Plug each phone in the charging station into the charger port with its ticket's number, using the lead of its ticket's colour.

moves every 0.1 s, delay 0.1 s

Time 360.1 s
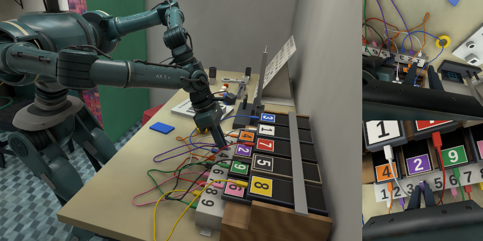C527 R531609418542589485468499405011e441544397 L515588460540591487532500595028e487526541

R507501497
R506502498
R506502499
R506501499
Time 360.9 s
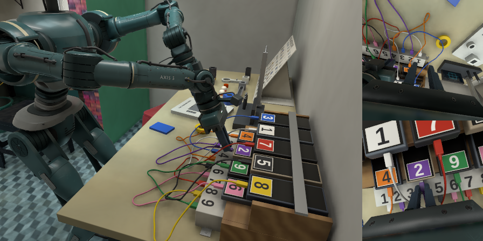C527 R534609417541590485468499405011e443546401 L514588460540591486532500595028e487526542

hold
hold
hold
R505500499
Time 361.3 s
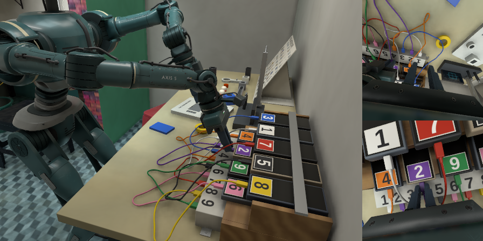C527 R535609416540591485468499405011e444546402 L514588460540590486532500595028e487526542

R501500501500500497513
hold
R499500501 L500500500
hold
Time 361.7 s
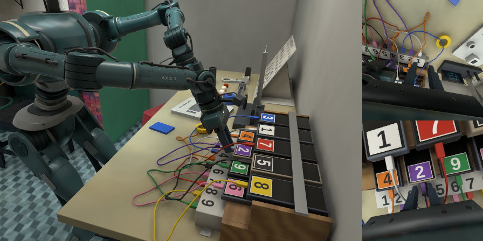C527 R536609417542590485468499405024e443546401 L515588460540591486532500595028e487526542

R500499499 L500500500500500500512
R500495500 L497498502
R498489501e498490498 L494495505
R493481502 L491493507
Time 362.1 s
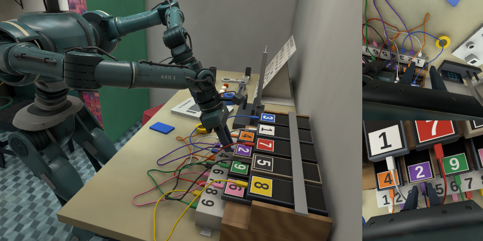C527 R535607417542590485468500405024e443546401 L514588460540591486532500595040e487526542

R487474502499500500516 L489492509
R477470503 L487490510
R466470505500500500500 L485488512
R458476506e475479474 L484488512
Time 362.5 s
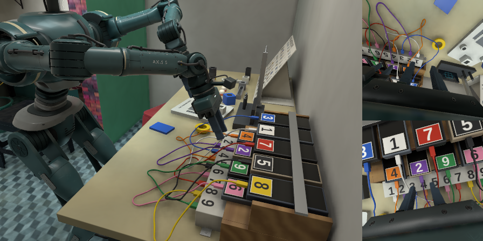C527 R527596418542589484468499405040e439538396 L509584464540591486532500595040e486524546

R453484507e474481476 L484488512
R451492507 L485490512
R451498507 L487491510
R452502507 L490492508
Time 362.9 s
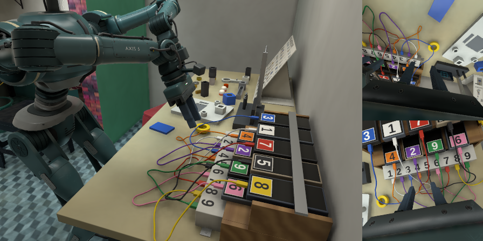C527 R510590421543589485468499405040e428530385 L503579469540590486532500595040e485520552

R456503506 L491493507
R465504505e483498488 L493495506
R475504503e489496494 L495496504
R487503502e494499496 L497498502
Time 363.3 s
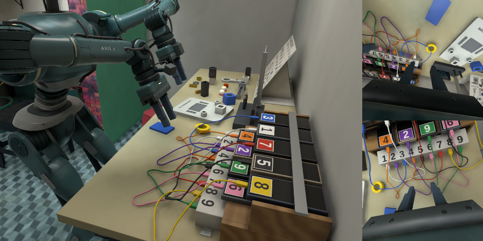C527 R490591424542589485468499405040e418530378 L499576473540591486532500595040e484518555

R496501501e499501499
hold
R500501500
hold
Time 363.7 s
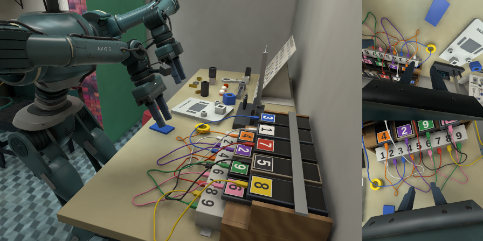C527 R488591424542590485468499405040e417529377 L498576473540591486532500595040e484518555

hold
hold
hold
hold
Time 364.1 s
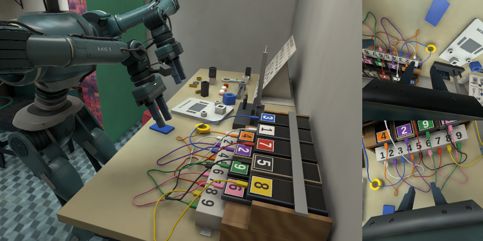C527 R488592424542590485468499405040e417529377 L498576473540591486532500595040e484518555

hold
hold
hold
hold
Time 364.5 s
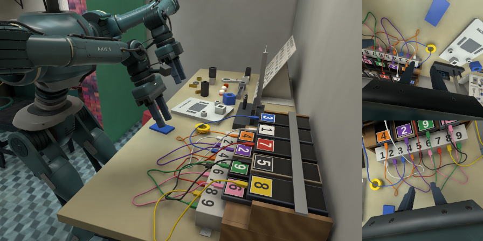C527 R488592424542590485468499405040e417529377 L498576473540591486532500595040e484518555

done
